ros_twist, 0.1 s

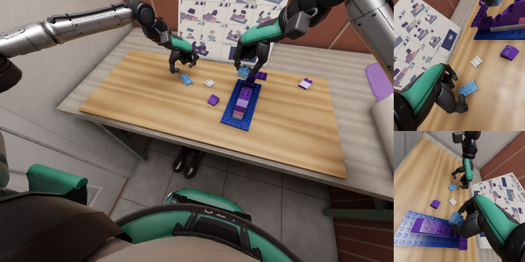R 526 -18 140, 2 0 -100, 41 91 1, 14, tips 15 26 124, 16 67 125, 6 45 63, -10 42 56, -22 41 51. L 581 201 61, -5 4 -100, -73 69 6, 25, tips 17 -19 106, 16 -75 108, 7 -44 74, -10 -40 66, -21 -39 60. Base. Camera 142 19 419, 46 16 -87, 25 -97 -4

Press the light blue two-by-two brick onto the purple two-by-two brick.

right_twist: {linear: {x: -0.128, y: -0.038, z: -0.001}, angular: {x: -0.02, y: -0.02, z: 0.64}}
right_gripper: {position: 0.000}
right_thumb: {thumb_x: 0.000, thumb_y: 0.000, thumb_z: 0.000}
right_index: {index_x: 0.000, index_y: 0.000, index_z: 0.000}
right_middle: {middle_x: 0.000, middle_y: 0.000, middle_z: 0.000}
right_ring: {ring_x: 0.000, ring_y: 0.000, ring_z: 0.000}
right_little: {little_x: 0.000, little_y: 0.000, little_z: 0.000}
left_twist: {linear: {x: 0.000, y: 0.000, z: 0.000}, angular: {x: 0.00, y: 0.00, z: 0.00}}
left_gripper: {position: 0.025}
left_thumb: {thumb_x: 0.000, thumb_y: 0.000, thumb_z: 0.000}
left_index: {index_x: 0.000, index_y: 0.000, index_z: 0.000}
left_middle: {middle_x: 0.000, middle_y: 0.000, middle_z: 0.000}
left_ring: {ring_x: 0.000, ring_y: 0.000, ring_z: 0.000}
left_little: {little_x: 0.000, little_y: 0.000, little_z: 0.000}
cmd_vel: {linear: {x: 0.000, y: 0.000}, angular: {z: 0.00}}
